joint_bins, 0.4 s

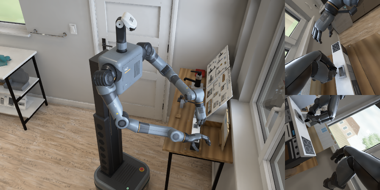R joints 20 4 -35 62 -16 -4 6, 662 26 992, 64 10 -76, 48 72 49, 63, tips 17 7 124, 27 86 125, 6 86 125, -16 86 121. L joints 17 40 -33 98 41 -62 -17, 559 215 1001, 0 23 -97, -65 74 17, 0, tips 19 -48 121, 24 -56 123, 6 -48 123, -14 -44 56. Torso joints 904. Base. Camera 885 -1121 2240, -41 68 -61, 85 53 2

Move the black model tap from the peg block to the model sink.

128 128 128 128 128 128 128 167 128 128 128 128 128 128 128 128 128 128 128 128 128 127 127 126 128 129 127 0 128 128 128 128 128 128 128 128 128 128 128 128 128 128 128 128
